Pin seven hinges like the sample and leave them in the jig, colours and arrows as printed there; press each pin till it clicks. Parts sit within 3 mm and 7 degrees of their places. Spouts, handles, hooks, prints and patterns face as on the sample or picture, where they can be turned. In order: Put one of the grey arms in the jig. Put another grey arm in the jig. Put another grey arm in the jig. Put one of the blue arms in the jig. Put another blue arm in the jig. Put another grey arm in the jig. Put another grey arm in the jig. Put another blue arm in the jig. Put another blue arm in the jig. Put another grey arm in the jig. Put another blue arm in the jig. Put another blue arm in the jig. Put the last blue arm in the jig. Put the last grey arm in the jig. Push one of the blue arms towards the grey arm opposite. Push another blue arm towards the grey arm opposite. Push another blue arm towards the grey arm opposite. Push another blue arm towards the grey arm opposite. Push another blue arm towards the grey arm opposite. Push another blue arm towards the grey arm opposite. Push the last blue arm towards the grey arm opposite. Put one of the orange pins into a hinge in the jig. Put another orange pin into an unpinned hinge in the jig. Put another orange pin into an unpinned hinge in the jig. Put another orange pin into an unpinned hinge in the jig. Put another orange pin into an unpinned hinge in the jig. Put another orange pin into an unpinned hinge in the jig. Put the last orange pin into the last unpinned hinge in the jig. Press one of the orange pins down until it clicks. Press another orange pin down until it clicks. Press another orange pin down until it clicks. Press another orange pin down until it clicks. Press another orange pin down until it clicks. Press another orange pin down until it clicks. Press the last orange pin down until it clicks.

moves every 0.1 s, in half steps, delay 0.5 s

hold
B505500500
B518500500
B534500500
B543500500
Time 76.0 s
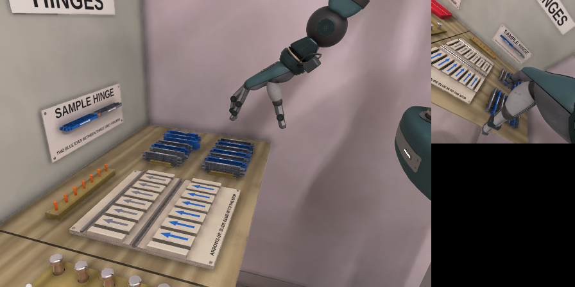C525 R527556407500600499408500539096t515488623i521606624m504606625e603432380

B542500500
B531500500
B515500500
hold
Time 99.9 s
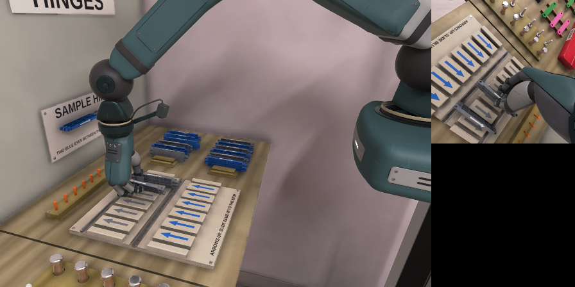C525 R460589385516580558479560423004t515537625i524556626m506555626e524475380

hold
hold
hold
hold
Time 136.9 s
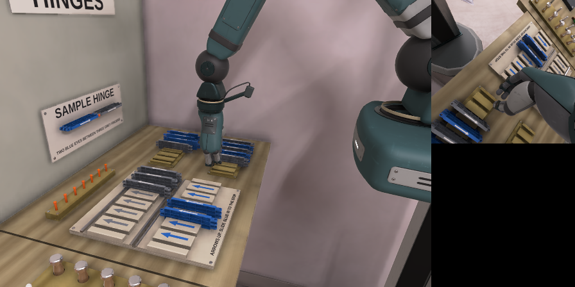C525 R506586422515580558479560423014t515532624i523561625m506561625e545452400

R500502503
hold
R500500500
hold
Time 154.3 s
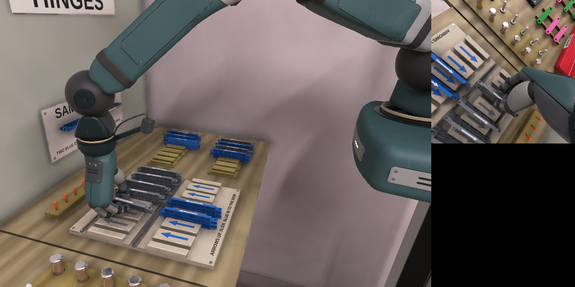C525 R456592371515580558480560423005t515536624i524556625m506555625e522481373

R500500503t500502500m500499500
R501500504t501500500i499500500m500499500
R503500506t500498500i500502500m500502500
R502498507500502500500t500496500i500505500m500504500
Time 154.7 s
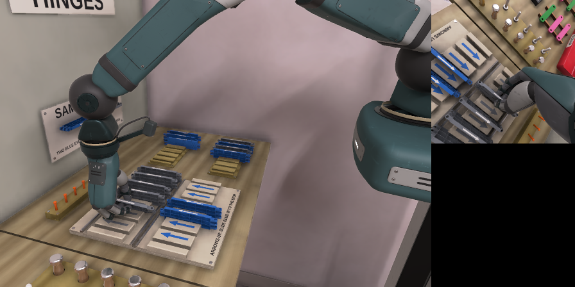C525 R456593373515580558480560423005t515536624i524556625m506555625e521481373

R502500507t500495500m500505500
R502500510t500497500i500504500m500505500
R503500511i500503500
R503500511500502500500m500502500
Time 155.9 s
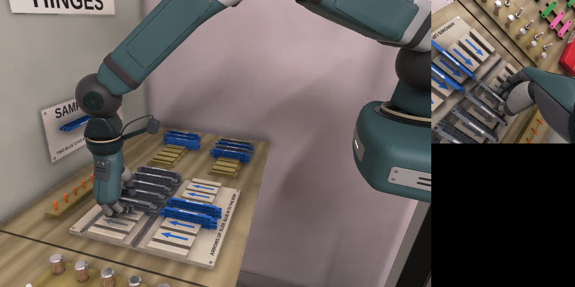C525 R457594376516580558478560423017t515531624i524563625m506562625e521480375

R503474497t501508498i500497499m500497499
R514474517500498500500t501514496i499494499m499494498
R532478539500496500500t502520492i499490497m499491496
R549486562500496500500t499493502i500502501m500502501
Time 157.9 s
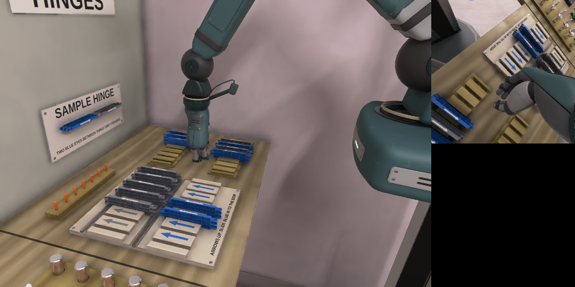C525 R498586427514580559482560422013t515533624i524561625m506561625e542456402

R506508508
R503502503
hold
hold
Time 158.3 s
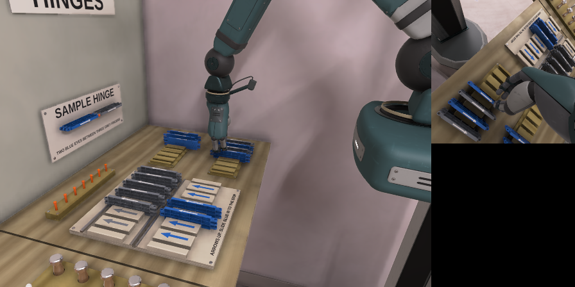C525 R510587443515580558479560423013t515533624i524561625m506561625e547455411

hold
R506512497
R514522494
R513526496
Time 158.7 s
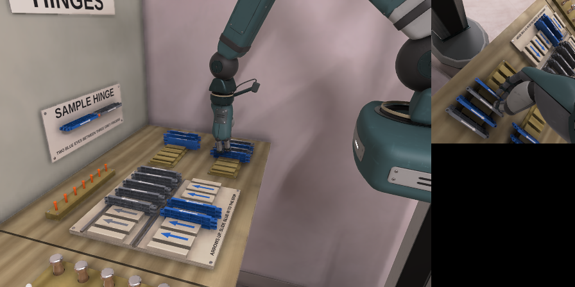C525 R512589446516580558478560423013t515533624i524561625m506561625e547456413

R507522498
R503518500
R501516501
R500510500
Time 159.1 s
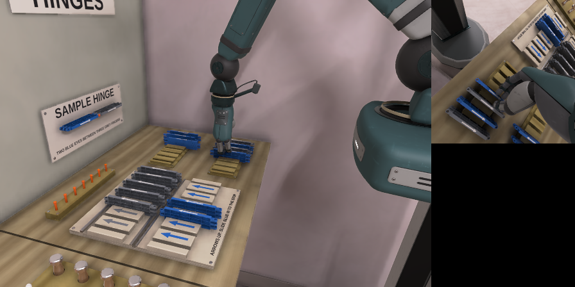C525 R513591445516580558478560423013t515533624i524561625m506561625e547456414

R499506496
R498504490
R497502489m500501501
R497502492
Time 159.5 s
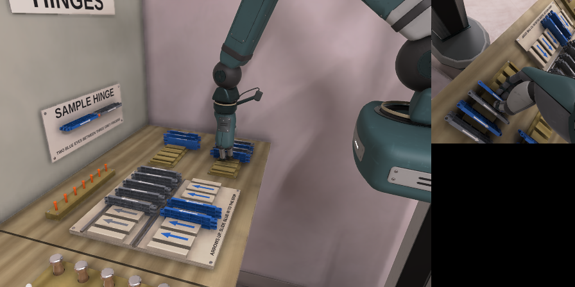C525 R515595445516580558478560423013t515533624i524561625m506561625e545458415

hold
Rm501505502
Rm501506502
R501502499t500503500i500498500m501501502
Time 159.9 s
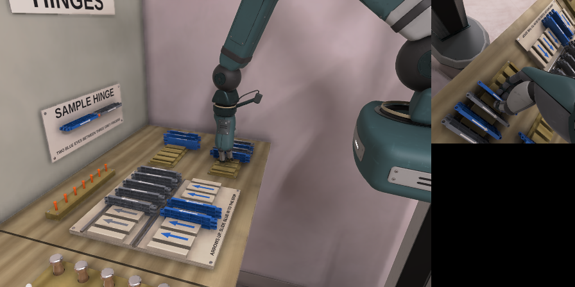C525 R515597444516580558478560423011t515533624i524560625m506559624e544459415

R503502500t500505500i500496500m500498501
R503504503t500505500i500496500m500497501
R501504504t501500500i500495500m500495500
Rt500499500i500495500m500501500
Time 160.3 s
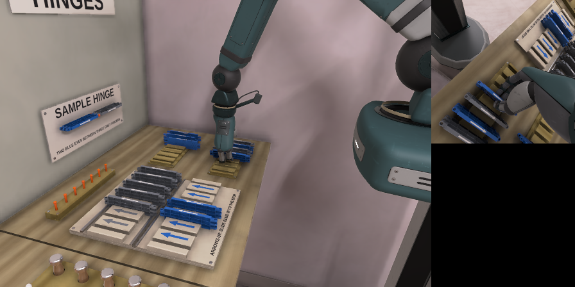C525 R514596443516580558478560423011t515533624i524560625m506558624e544459415

Rt500506499i500500499m500499499
Rt501510497i499501499m500498498
Rm500498499
Rt501507498i499498499m499497499
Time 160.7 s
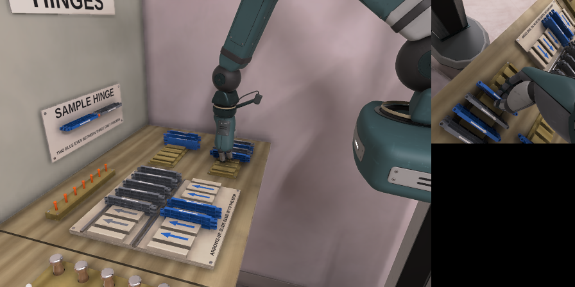C525 R514597443516580558478560423006t515535625i524557625m507556626e544459415

Ri500497499
Rt500505499
hold
R499498499
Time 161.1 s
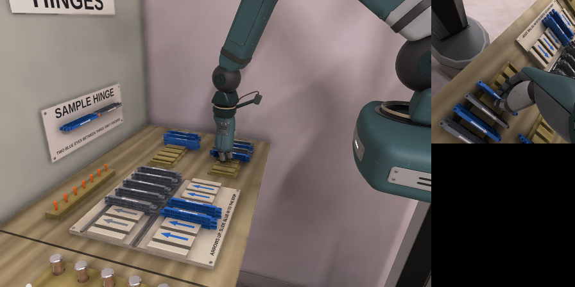C525 R514597444516580558478560423005t515537624i524556625m507556625e544460415

R499496496
R498490493
R498486493
R498480493
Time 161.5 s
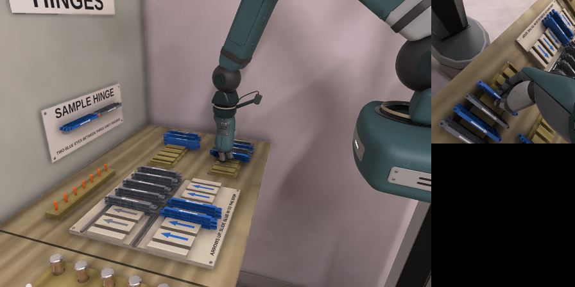C525 R514597443516580558479560423005t515537624i524556625m506556625e544460415

R497474494
R497460489
R494448477
R487454451500498500500
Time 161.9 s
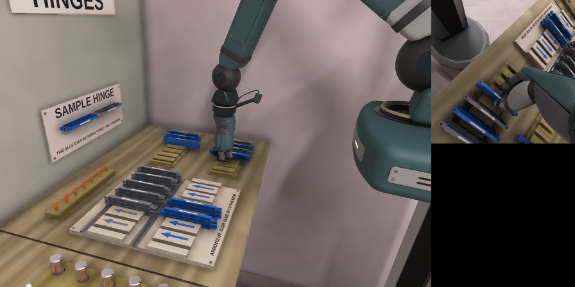C525 R514596442516580558479560423004t515537625i524556625m506556625e544459414

R476468424
R470484407499498499500
R469494400499498499500
R469500397500496500500
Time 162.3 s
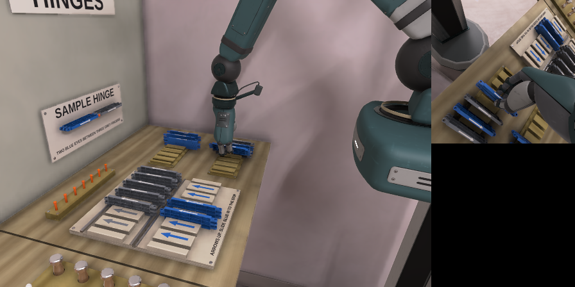C525 R514589440516580558478560423004t515537625i524556625m506556625e547455411

R469500397
R469500400500498500500
R467500399500498500500
R467502399500498500500
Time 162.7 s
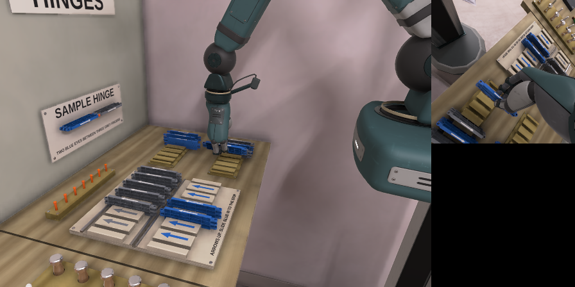C525 R508583424515580558480560423004t515537625i524556625m506556625e549450402

R469502397
R469502397
R467500399
R469500400500502500500
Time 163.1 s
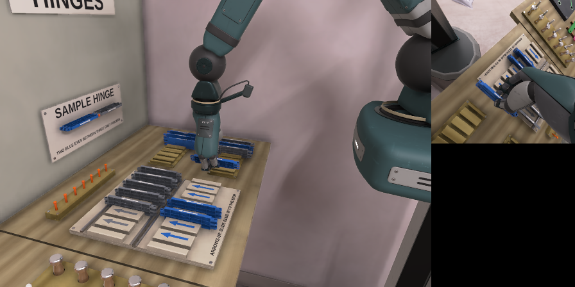C525 R502582403514580559481560422004t515537625i524556625m506556625e546450390

R469500400
R469506400500504500500
R469512406499506501500
R476522427
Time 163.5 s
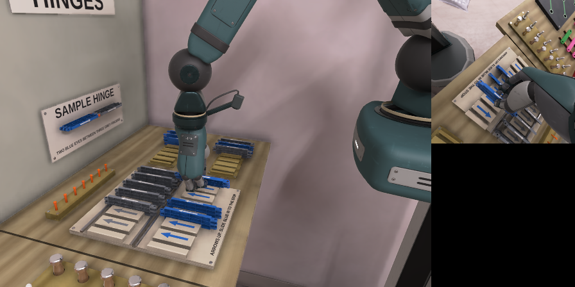C525 R495583381514580559482560422004t515537625i524556625m506556625e542452379

R485532455
R493528479500502500500
R497514494
R499504499
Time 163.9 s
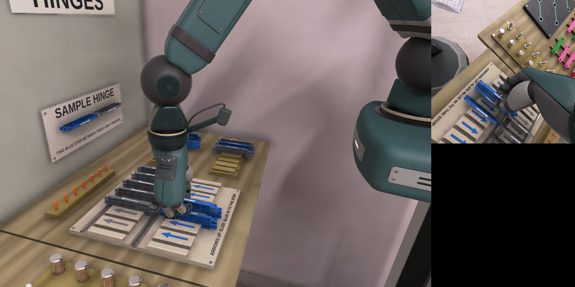C525 R488583359516580558480560423004t515537625i524556625m506556625e539457368

hold
hold
R507508513499496501500
R510518524499494501500
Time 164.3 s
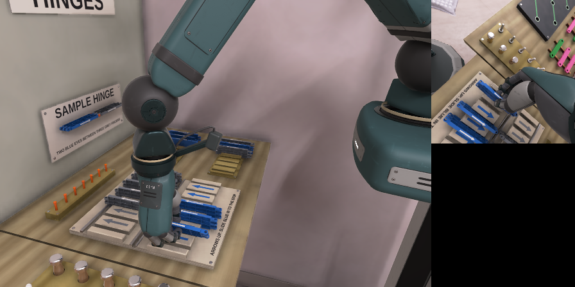C525 R485589351517580558479560423004t515537625i524556625m506556625e535463362

R507518524500494500500
R504514515
R503510508
R501506504
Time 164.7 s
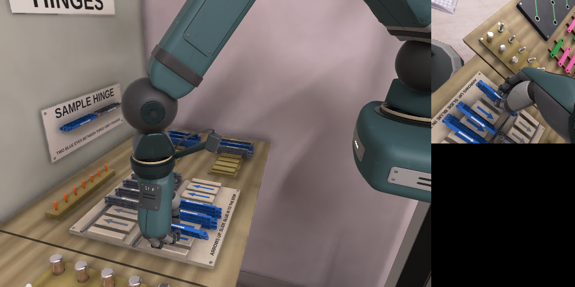C525 R485589351516580558479560423004t515537625i524556625m506556625e535464361

R500504503
hold
hold
hold
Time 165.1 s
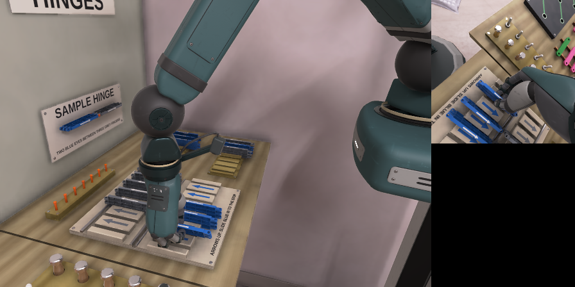C525 R486593355514580559481560422004t515537625i524556625m506556625e534464363

R501498501t500503499i500499500m500498499
Rt501500500i500500501m500499500
R501500504500502500500t500498500i500502500m500502500
R502500507t500496500i500504499m500505500
R502500510500504500500t500494500i500506500m500507500
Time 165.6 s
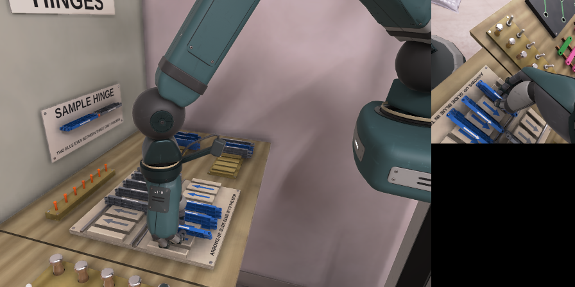C525 R487593355514580559481560422004t515537625i524556625m506556625e533465363

R502500510t500496500i500504500m500505500
R502502510500504500500
R503502508
R503500508
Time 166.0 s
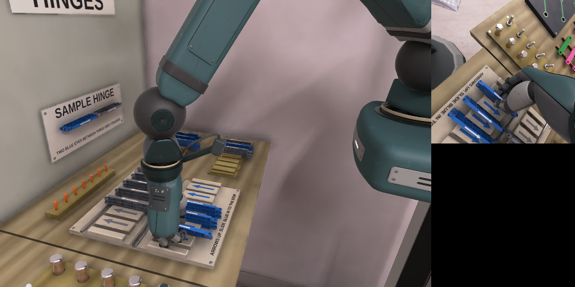C525 R487593356515580558481560423007t515535625i524558625m506557626e533464363

R503500506
R501502504
hold
hold
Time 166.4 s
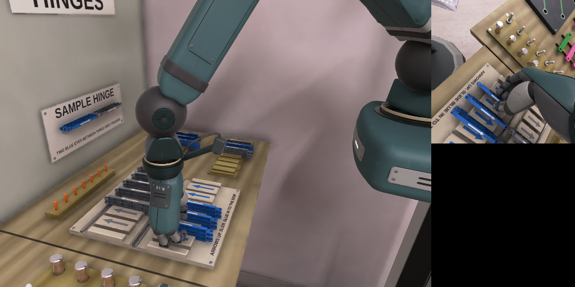C525 R487594358516580558479560423017t515531625i524562625m506563625e533464364

R499492496t500502500i500501501
R498484493t500506499i499499500m500498499
R498476493t501511497i499496499m500495498
R499472499t500499500i500498500m500499500
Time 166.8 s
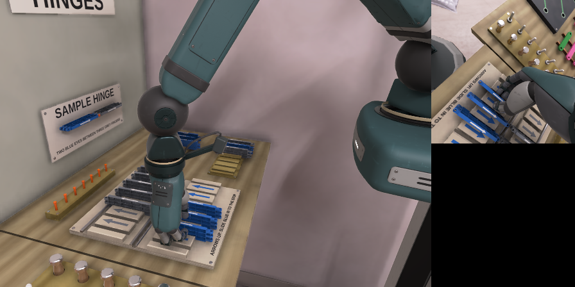C525 R488594359516580558479560423017t515531625i524562625m506562625e533464365

R496474524t500496501
R492480554500502500500
R488486584
R484494602500504500500
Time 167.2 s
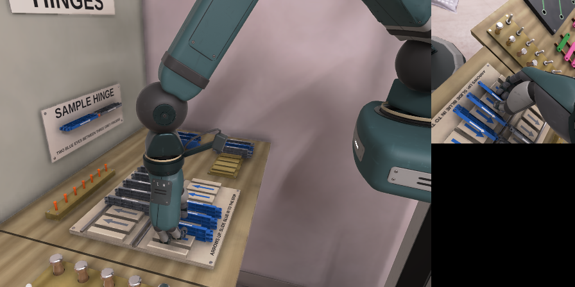C525 R487592358516580558479560423012t515534624i524562625m506562625e534463365

R485498611
R486500612500502500500
R486500612500502500500
R485500611500504500500
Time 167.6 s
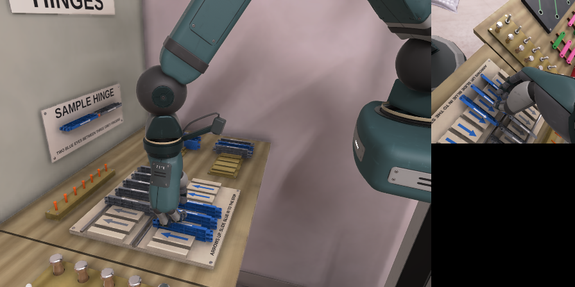C525 R486587365516580558478560423013t515533624i524561626m506561625e536460368

R485500611
R485500611
R485500611
R485500611
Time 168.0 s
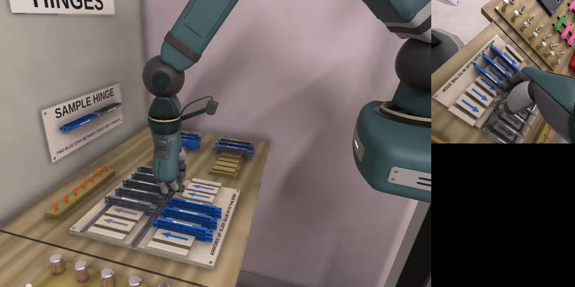C525 R483586388518580558476560424013t515533624i524561626m506561625e535459380

R485498611
R485500611
R485500611500498500500
R485500611500496500500
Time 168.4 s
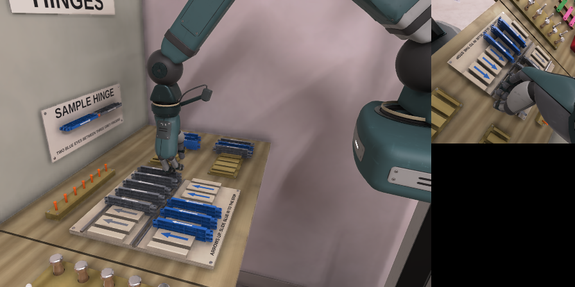C525 R480586412519580557475560424013t515533624i524561626m506561625e534462393

R486500609
R487502605501496501500
R490510582501496501500
R492518557501496501500
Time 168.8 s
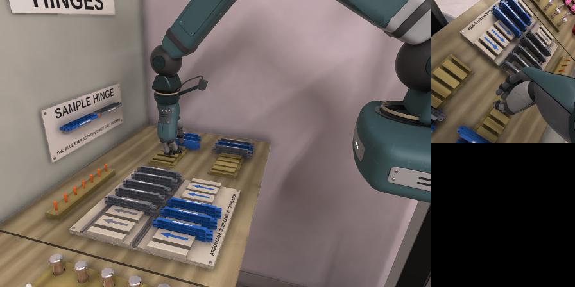C525 R477586436519580557476560424013t515533624i524561626m506561625e533467405

R496514530
R497506514
hold
hold
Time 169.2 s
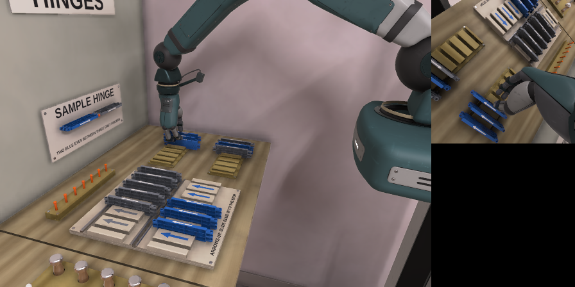C525 R474587458517580558478560423013t515533624i524561626m506561625e532475416

hold
R507512498
R514524497
R514526497
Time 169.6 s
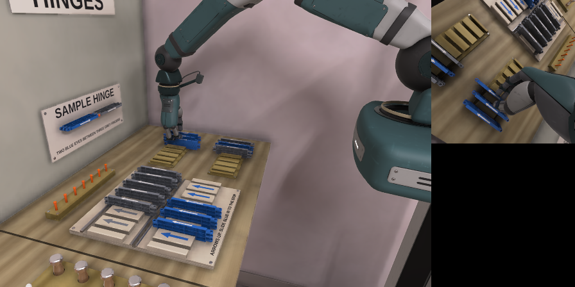C525 R474589464516580558478560423013t515533624i524561626m506561625e532480420

R507522498
R503518500
R501516501
R500510500
R499506496
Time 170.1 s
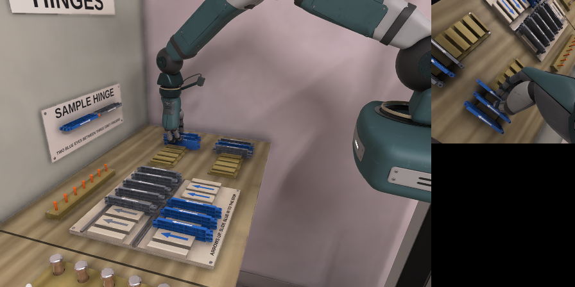C525 R475592464516580558478560423013t515533624i524561626m506561625e532481421

R497504492
R497504489m501501501
R497502492i500501500
Rm501503501
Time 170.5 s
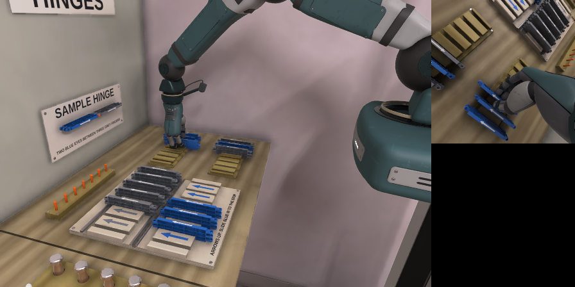C525 R476596464516580558478560423013t515533624i524561626m506561625e531482421

Ri500502500
Rm500505501
Rt500506500i500497500m500498501
R503504500m500497501
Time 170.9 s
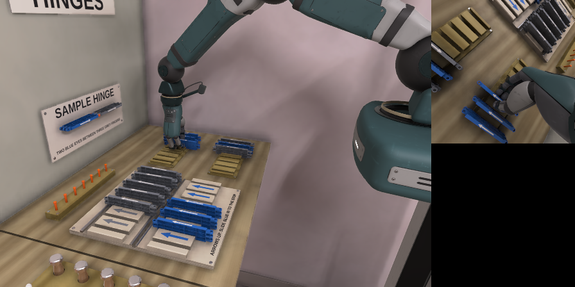C525 R476597462516580558478560423012t515533624i524560625m506559625e531483421

R503504503t500506500i500496501m500496501
R501504504t500500499i500496500m500501500
R501502504t500503499i500499500m500499500
Rt500507498m500497499
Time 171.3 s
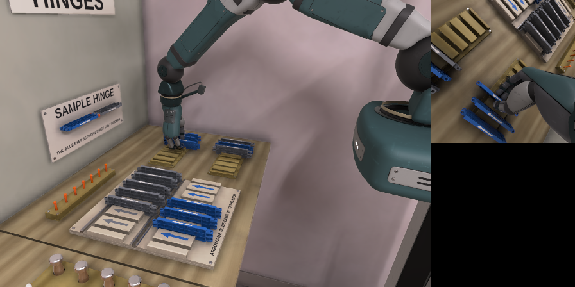C525 R475596462516580558478560423012t515533624i524560625m507558624e530483420

Rt501509498i500499499
hold
hold
R500498500t500506498i499498499
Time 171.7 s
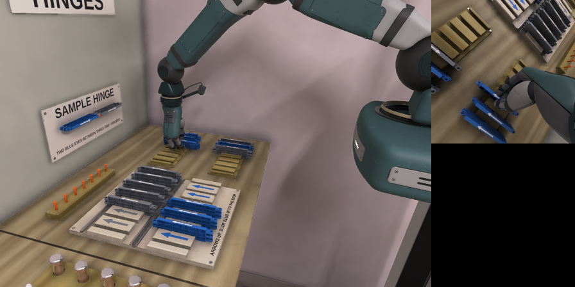C525 R476597462516580558478560423006t515535625i524556626m507556626e530483421

R499494496
R498490493m499496498
R498486493
R498478493
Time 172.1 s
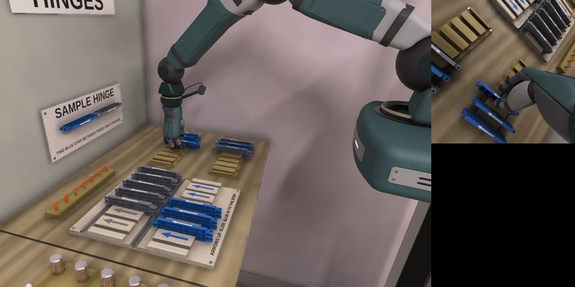C525 R476597462516580558478560423004t515537625i524557625m507556626e530483421

R498470493500502500500
R501456487500514500500
R505450477499530499500
R508456463499552499500
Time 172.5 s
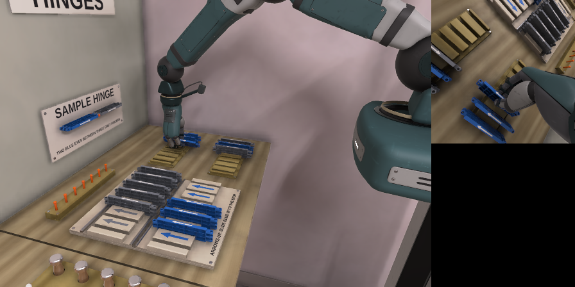C525 R476596462516580558478560423004t515538624i523557625m507556626e531482420

R509472453500570500500
R512486448500580500500
R515494447500582500500
R515498450500582500500
